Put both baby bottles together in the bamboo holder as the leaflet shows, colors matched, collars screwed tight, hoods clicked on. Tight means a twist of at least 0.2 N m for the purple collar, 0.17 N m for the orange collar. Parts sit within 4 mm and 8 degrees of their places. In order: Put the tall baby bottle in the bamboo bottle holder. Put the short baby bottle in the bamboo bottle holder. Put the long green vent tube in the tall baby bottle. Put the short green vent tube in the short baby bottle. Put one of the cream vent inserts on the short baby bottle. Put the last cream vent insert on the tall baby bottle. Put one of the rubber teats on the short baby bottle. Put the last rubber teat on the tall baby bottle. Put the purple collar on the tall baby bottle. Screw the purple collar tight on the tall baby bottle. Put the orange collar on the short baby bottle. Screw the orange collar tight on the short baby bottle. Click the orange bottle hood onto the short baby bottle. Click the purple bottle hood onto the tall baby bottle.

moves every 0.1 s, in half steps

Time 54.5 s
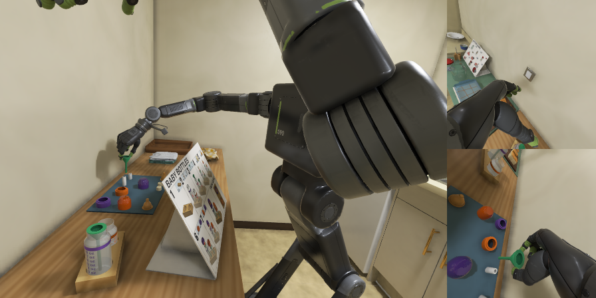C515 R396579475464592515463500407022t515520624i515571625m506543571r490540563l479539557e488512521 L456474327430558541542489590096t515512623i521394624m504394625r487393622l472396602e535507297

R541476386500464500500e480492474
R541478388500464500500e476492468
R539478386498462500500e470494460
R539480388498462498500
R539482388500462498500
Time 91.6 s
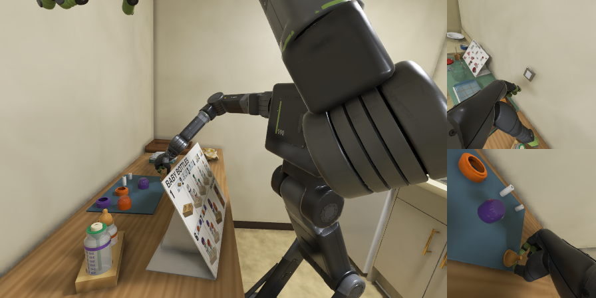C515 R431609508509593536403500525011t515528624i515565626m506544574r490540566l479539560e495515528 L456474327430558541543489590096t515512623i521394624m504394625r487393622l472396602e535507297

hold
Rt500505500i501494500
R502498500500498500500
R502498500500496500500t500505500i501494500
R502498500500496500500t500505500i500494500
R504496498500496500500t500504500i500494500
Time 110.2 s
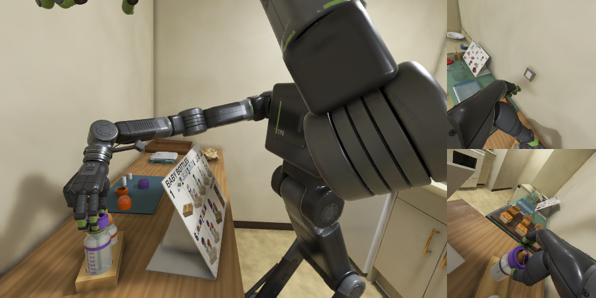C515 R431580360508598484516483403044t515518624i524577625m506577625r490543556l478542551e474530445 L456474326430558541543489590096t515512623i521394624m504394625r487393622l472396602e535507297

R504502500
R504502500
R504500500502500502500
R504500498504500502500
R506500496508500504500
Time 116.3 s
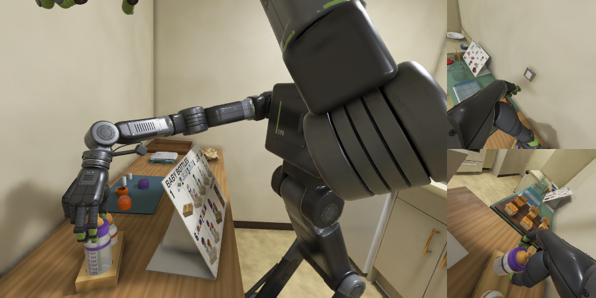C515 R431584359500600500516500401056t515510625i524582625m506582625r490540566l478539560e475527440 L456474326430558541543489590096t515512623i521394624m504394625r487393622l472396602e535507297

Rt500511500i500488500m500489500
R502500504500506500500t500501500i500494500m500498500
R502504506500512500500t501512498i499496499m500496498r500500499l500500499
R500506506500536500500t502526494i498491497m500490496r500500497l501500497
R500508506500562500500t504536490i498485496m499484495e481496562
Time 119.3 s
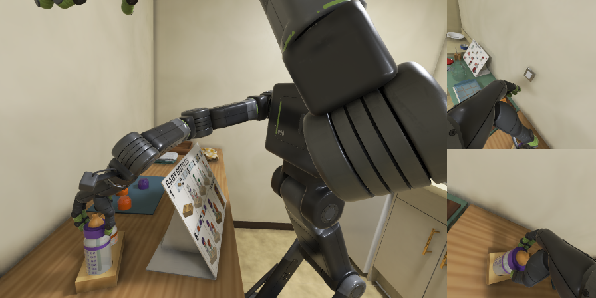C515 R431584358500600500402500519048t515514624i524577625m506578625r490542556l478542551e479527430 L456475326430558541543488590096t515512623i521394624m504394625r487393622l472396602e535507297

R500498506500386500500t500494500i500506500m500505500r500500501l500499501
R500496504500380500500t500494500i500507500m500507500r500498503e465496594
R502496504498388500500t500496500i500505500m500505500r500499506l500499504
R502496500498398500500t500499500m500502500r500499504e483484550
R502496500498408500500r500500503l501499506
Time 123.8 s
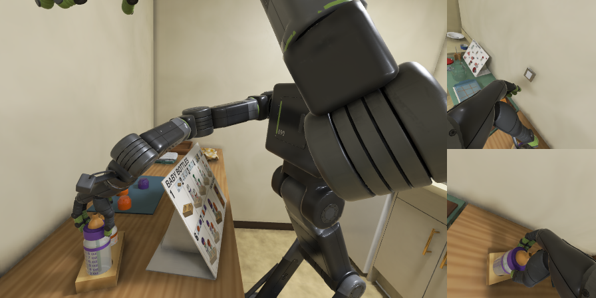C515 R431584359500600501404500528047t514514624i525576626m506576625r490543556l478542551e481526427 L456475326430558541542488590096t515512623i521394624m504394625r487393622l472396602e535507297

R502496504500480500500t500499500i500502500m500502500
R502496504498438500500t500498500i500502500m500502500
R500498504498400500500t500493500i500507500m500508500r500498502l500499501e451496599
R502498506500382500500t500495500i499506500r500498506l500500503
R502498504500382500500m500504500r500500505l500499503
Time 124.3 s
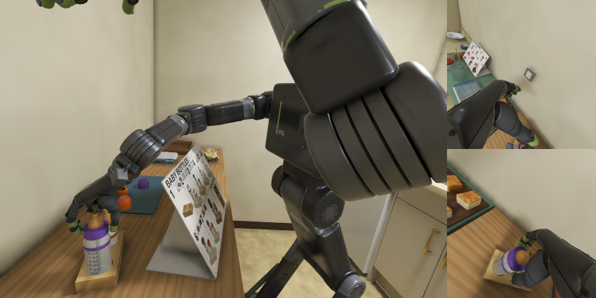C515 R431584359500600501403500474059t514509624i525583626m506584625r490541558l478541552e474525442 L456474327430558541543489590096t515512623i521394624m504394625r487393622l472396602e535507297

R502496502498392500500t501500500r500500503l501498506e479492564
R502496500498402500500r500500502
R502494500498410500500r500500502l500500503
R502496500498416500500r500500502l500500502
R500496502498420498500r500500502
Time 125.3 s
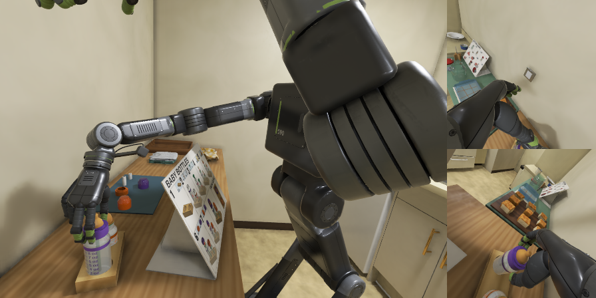C515 R431584358500600500513500401060t515509624i524584626m506584625r490540566l478539559e475528441 L456475326430558541542489590096t515512623i521394624m504394625r487393622l472396602e535507297

hold
R502496504
hold
hold
hold
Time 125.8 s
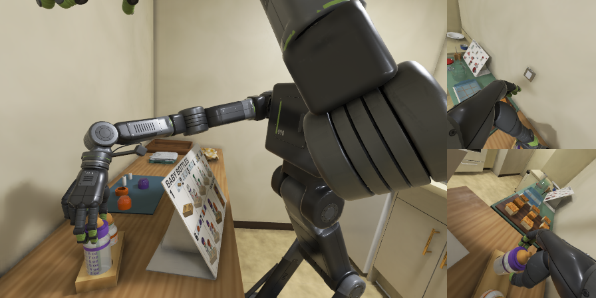C515 R432584359500600500517500401060t515509624i524584626m506584625r490540566l478539559e476527439 L456474327430558541543489590096t515512623i521394624m504394625r487393622l472396602e535507297

R502498502498502500500t500502500i500499500m500499500
R502498502498504500500t500507500i500494500m500493500
R502498504t500512500i500488500m500488500
R502498504500502502500t500512500i500488500m500488500
R502500504500506502500t500503500i500499500m500499500
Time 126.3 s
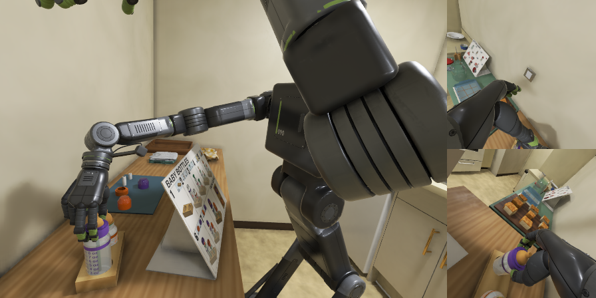C515 R431584358500600500515500401046t515515625i524576626m506576626r490540566l478539559e476528440 L456474326430558541542489590096t515512623i521394624m504394625r487393622l472396602e535507297

R502504504500514500500t501516497i499496499m500495498r500501498l501500498
R502506504500536500500t502529493i498490498m500489496r500500497e486502538
R500508506500560500500t503533491i498485497m499484495r500500497l501500497
R502508506500574500500t503531491r500500497
R502508504500578500500t504534490i498481496m499481494r500500497l501500498
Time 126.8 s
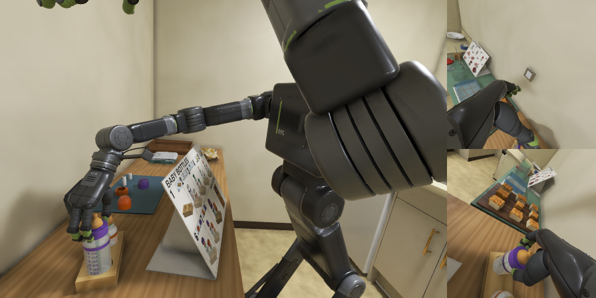C515 R431585358499600500487500401044t515518624i524577625m506577625r490540563l479539557e472527450 L457474327430558541543489590096t515512623i521394624m504394625r487393622l472396602e535507297

R502508502500578500500r500500497l501500498e496504518
R502508504500582500500r500500497l500500498e502512508
R502508504500586500500e506514490
R500508504500592500500i498482496r500501497l500500498e508504470
R500508504500600500500e513502448
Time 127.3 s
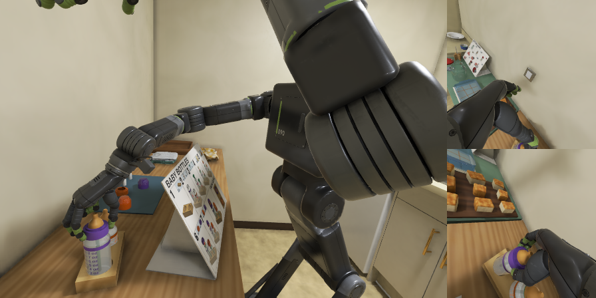C515 R432585358500600500423500436043t515518624i524576625m506577625r490540558l479539553e472527450 L457475326430558541542489590096t515512623i521394624m504394625r487393622l472396602e535507297

R500508504502610500500
R500508504502618500500m500482495r499501499l500501499
R500508504502620500500
R502508506502596500500
R504508508502556500500t503534490i498483496r500502499l500501499
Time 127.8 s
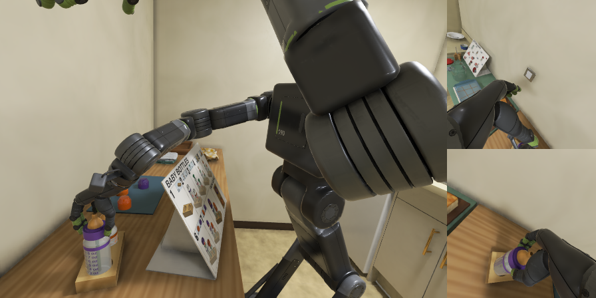C515 R431585358500600500402500521043t514518624i524576625m506577625r490541557l478540552e481528429 L457475326430558541542489590096t515512623i521394624m504394625r487393622l472396602e535507297

hold
hold
Rt507533491i498485497m499483495l500501500
hold
R502506504t504520496i499491499m500489498
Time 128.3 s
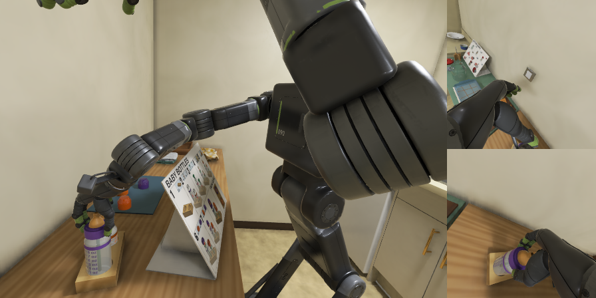C515 R431585359500600500404500528043t513517624i524575625m506577625r490543556l478542551e482528427 L456474327430558541543489590096t515512623i521394624m504394625r487393622l472396602e535507297

R502498504t500503500i500498500m500498500l500499500
R502494504t499499500i500501500m500501500
Rt499499500i500501500m500501500
R502496504500484500500t500499500i500502500m500502500
R502496504500444500500t500498500i500502500m500502500e467496558
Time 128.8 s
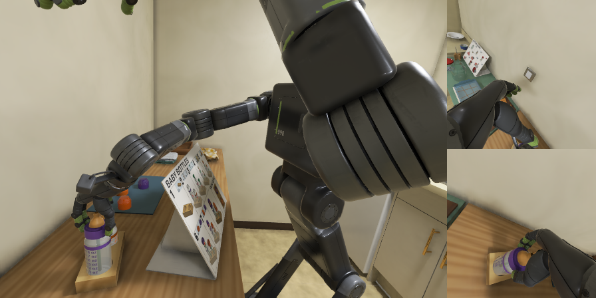C515 R431585359500600501403500526048t512514624i524577625m506579625r490543556l477541551e481528428 L456475326430558541543488590096t515512623i521394624m504394625r487393622l472396602e535507297

R500498504500404500500t501493500i500507500m500507500r500498502l501500501
R500498504500382500500t502494500r500497504l501499503
R502498504498382500500t502496500m500503500r500498507l501498504e467498592
R502496502498392500500t501500500l501499505
R502496502498400500500r500500503e485486548
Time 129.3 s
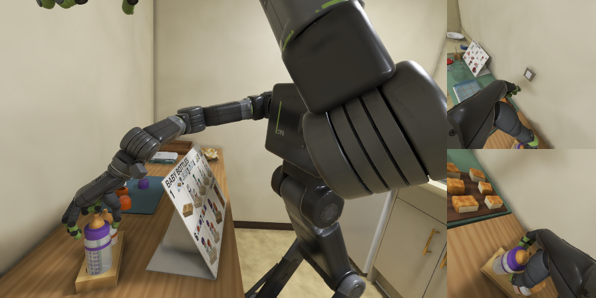C515 R431585359500600501417500444061t514509624i524584625m506585625r490540562l478539555e473527449 L456474327430558541543489590096t515512623i521394624m504394625r487393622l472396602e535507297

R502496500498408500500t501501500r500500502l500500503
R500494502498416500500r500500502
R500496500498420500500r500500502l500500502
R500498502498420500500r500500502
R502498502498418500500
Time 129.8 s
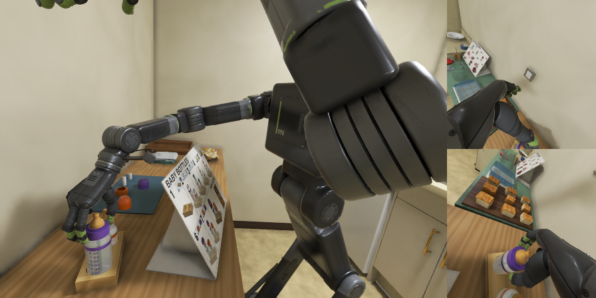C515 R431585359500600501475500403060t515509624i524584625m506584625r490540565l478539559e472528450 L456474327430558541542489590096t515512623i521394624m504394625r487393622l472396602e535507297

R502498502500418500500
R504496502500438500500
R504498502498466500500
hold
R502498504
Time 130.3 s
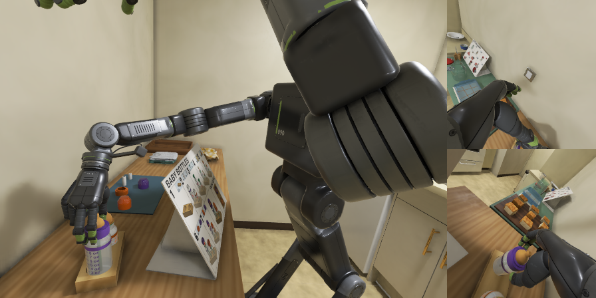C515 R431585358500600499516499401060t515509624i524584625m506584625r490540566l478539559e476528439 L456475326430558541542488590096t515512623i521394624m504394625r487393622l472396602e535507297

hold
Rt500503500i500496500m500497500
R502496502502502500500t500509500i500491500m500491500
R504496504t500512500i500488500m500488500
Rt500511500i500495500m500490500
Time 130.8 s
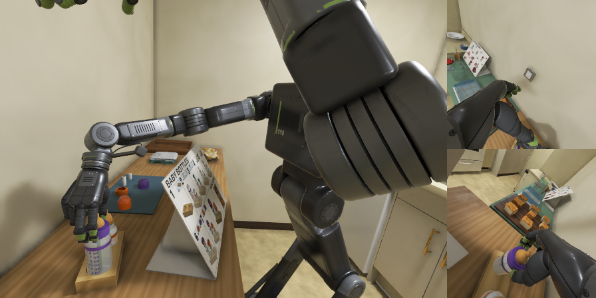C515 R432584358500600500515500401047t515515625i524577626m506577626r490540566l478539559e476528439 L456474326430558541543489590096t515512623i521394624m504394625r487393622l472396602e535507297

R502498506500504502500t500500499i499499500m500500499
R502502504500506500500t501514498i499494499m500495498r500500498l501500499
R502504504500514500500t502527494i498487498m500488496r500500497l501500497
R500504504500530500500t503535490i498482496m499484495
R500502504500546500500t504533491r500500497l501500497e485500546
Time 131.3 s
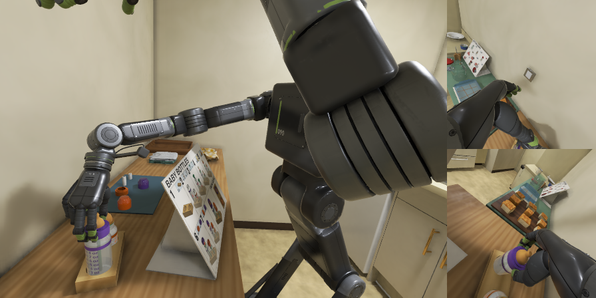C515 R431585359500600500506500400044t513517624i524576625m506576625r490540563l479539557e475529443 L456474326430558541543489590096t515512623i521394624m504394625r487393622l472396602e535507297

R502502504500546500500t505534490i498481496m499482495r500500497
R502500504500540500500m500482495l500500498
R502500502500534500500r500500497l500500498
R502502502500532500500
R502502502500532500500m500483495r500501497l500501498
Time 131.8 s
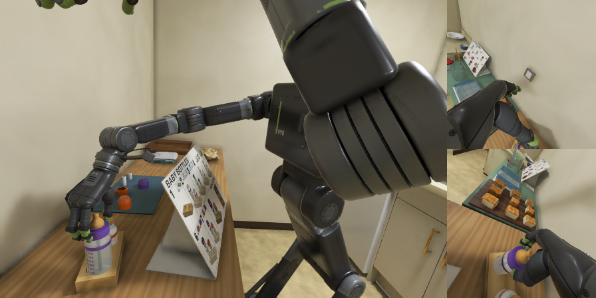C515 R432585359500600500473500404043t514517624i524576625m506575625r490540559l479539554e472527451 L456474327430558541543489590096t515512623i521394624m504394625r487393622l472396602e535507297

R502500504500532500500t505533491i498482496l500501498
R502500504500532500500
R502502504500532500500t505532491i498483496m499484495r500501498l500501499
R502502502500532500500t505531492m499485496e498488498
R502504502500534500500t505530492r499501499l500501499
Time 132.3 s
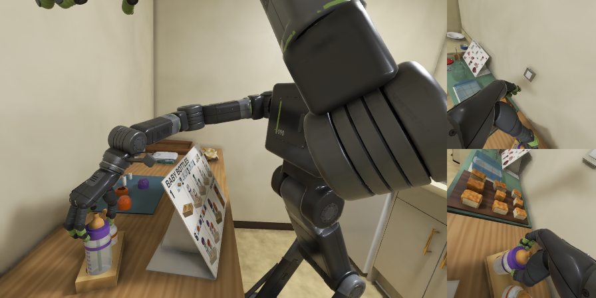C515 R431585359500600500449500414043t514517624i524576625m506575625r490542556l478541551e471525452 L456474327430558541543489590096t515512623i521394624m504394625r487393622l472396602e535507297

R502512502500540500500i498484497r499502499
R502520502500548500500m500486496
R502524504502554500500
R502526504502556500500
R502526506502556500500t506532492i498484497m500484496
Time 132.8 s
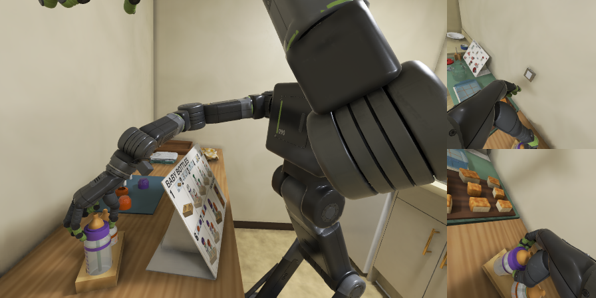C515 R432585358500600500421499439043t510516624i525575625m506576625r490543556l478542551e472525449 L457474327429558541542489590096t515512623i521394624m504394625r487393622l472396602e535507297

R500526506502556498500e512508466
R500526508502558498500
R500526510502554498500
R502526510502542498500t510531493i497486497m498484496
R502524510502530498500
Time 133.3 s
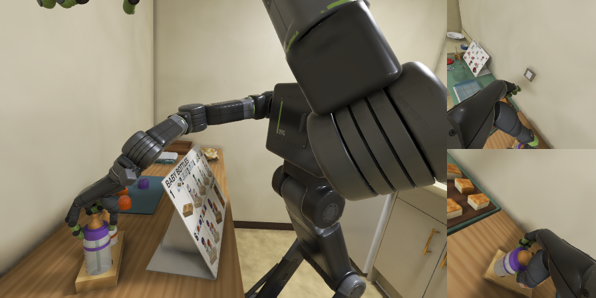C515 R431585358499600499403499475042t505517623i526573625m507576625r490543556l478542551e474525442 L457474326429558541542489590096t515512623i521394624m504394625r487393622l472396602e535507297

R502524510504524496500t512529494i496487497
R502524510504522496500
R502524510502522496500
R504524510502522498500
R504524508502520498500t508532492i498485497
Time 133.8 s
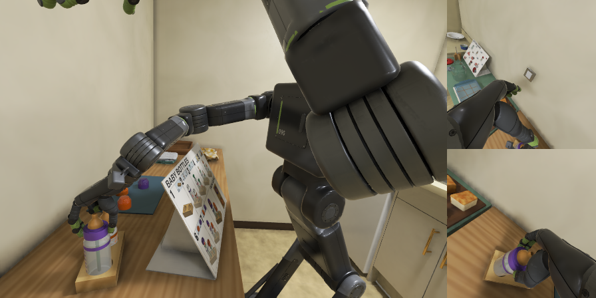C515 R431586358499600499400499492043t510516624i524574625m506575625r490543556l478542551e476526437 L457474327430558541543489590096t515512623i521394624m504394625r487393622l472396602e535507297

R504524506502520498500t507534491m500484495
R504524506502518498500t507535491i498483497
R504524506502518498500i497483496m500483495
R504524506502520498500
R504524506502524498500
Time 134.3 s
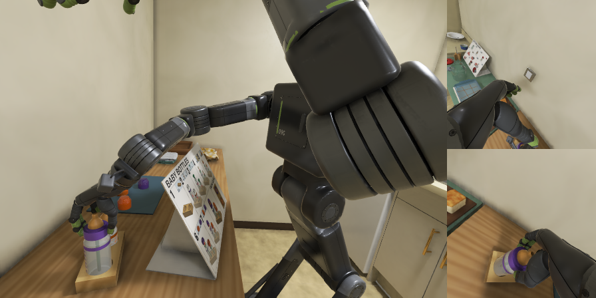C515 R431586358499600500400499507043t508517623i525574625m506575625r490543556l478542551e478526433 L457474327429558541543489590096t515512623i521394624m504394625r487393622l472396602e535507297

R504524508502534498500t509534491i497484497
R504524508500542496500
R504522508500534496500
Rt513532492i497486497m499483495
hold
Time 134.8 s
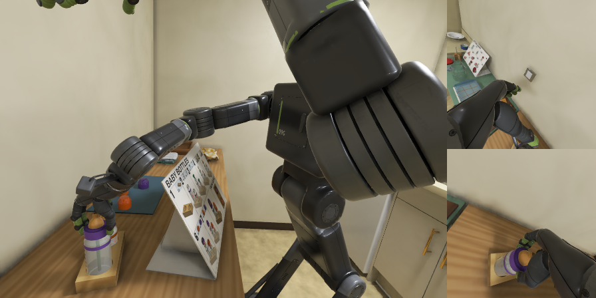C515 R431586358499600500404499529042t503517623i526573625m507576625r490543556l478542551e482526426 L457474326430558541542489590096t515512623i521394624m504394625r487393622l472396602e535507297

Rt513531493m499484496
Rt512529494i497488497m499485496
R506512508502502498500t506514499i498494499m500493499e502500500
R506494508500500498500t499500500i500500501m500499500e492488504
R504488508t500499500i500501500m500501500e492490508
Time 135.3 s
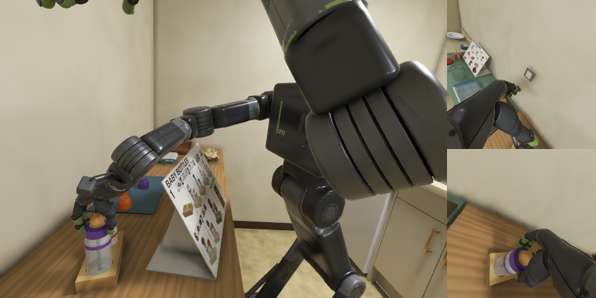C515 R431586358499600500404499529043t503517623i526573625m507577625r490543556l478542551e481525426 L457474327430558541542489590096t515512623i521394624m504394625r487393622l472396602e535507297

Rt500499500i500501500m500501500
R504494504500500500500t500499500i500502500m500502500
Rt500498500i500503500m500503500
Rt506492500i499509500m500508500r500499502l500499501
Rt509494501i498508500m500506500r500498506l501498506
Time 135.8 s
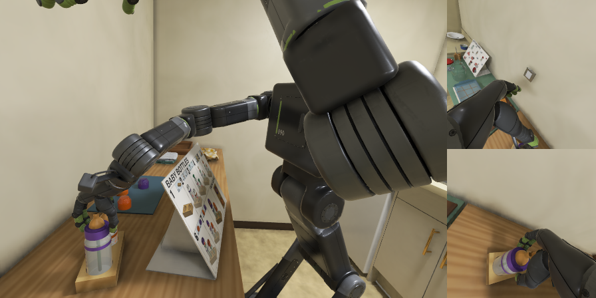C515 R432585359500600500404500529053t504512623i526579625m507582625r490543556l478541551e481525427 L457474327430558541543489590096t515512623i521394624m504394625r487393622l472396602e535507297

Rt509497501m500502500r500498504l500499504
Rt506500501r501497504l500499503
Rm500499500r500498504l501499503
Rt502501500r500499503
Rr500500502
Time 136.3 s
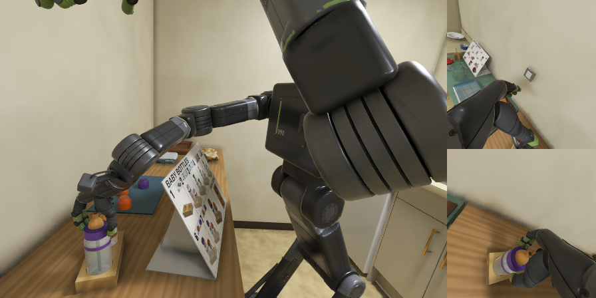C515 R432585359500600500404500529060t514509624i524584625m507584625r490539564l479539557e481525427 L456474326430558541542489590096t515512623i521394624m504394625r487393622l472396602e535507297

R500496502500474500500r500500502l500500502
R500498504500434500500
R500498506500402500500r500501501e453494595
R502498506498390500500r500501501
R504496504498388500500
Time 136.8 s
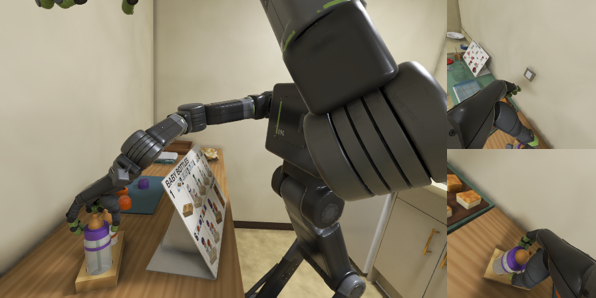C515 R432585359500600501403500475059t515509624i524584625m507584625r490540566l479539559e474524442 L456475327430558541543489590096t515512623i521394624m504394625r487393622l472396602e535507297

R504496502498388500500e479496568
R502496500498396500500e487490544
R500496500498410500500
R500496502498420500500
R500498502496440500500
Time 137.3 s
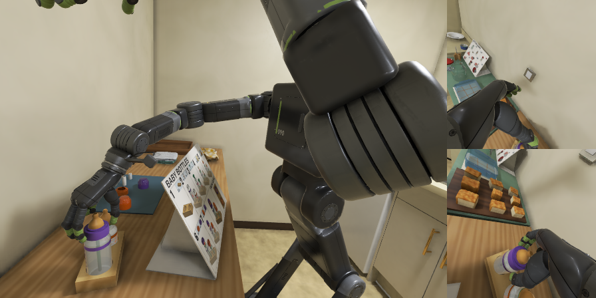C515 R432585359500600501452501412059t515509624i524584625m507584625r490540566l479539559e471524453 L456474326430558541542489590096t515512623i521394624m504394625r487393622l472396602e535507297

R500496504496468500500
R502496502498488500500
hold
hold
R500500502502502500500t500504500i500497500m500497500
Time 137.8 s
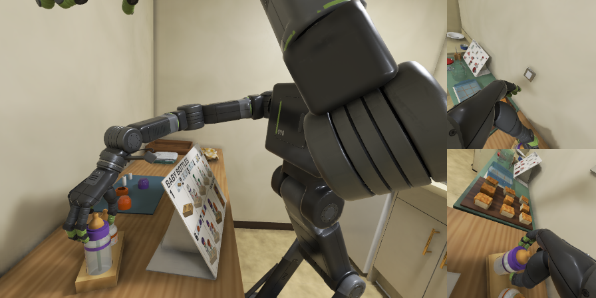C515 R432584359500600499465499406059t515509624i524584625m507584625r490540566l479539559e471525453 L456474326430558541542489590096t515512623i521394624m504394625r487393622l472396602e535507297

R498500502502504502500t500509500i500491500m500492500
Rt500513500i500488500m500488500
R502500502500502500500t501503500i499499500m500499500
R502500502500502500500t501513498i499495499m500496498r500500498l500500499
R502500502500504500500t502526494i498489498m499490496r500500497l501500497
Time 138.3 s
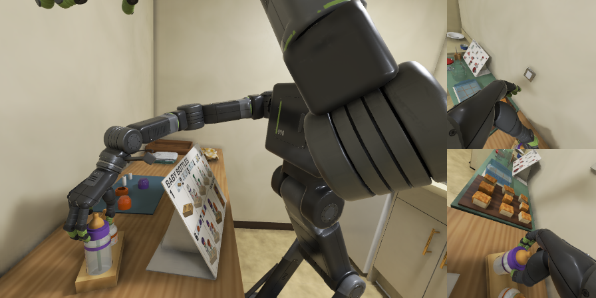C515 R431585359500600500463500407047t515516624i524578625m507578625r490540566l479539559e471525452 L456474326430558541542489590096t515512623i521394624m504394625r487393622l472396602e535507297

R502502504t503533491i498483497m499484495r500500497
R502504504r500500497l501501497
R502512504500504500500t503533491i498481497m500483496r500500497
R500520504500508500500r500500497l500500498
R502526504500524500500r500500497l500500498
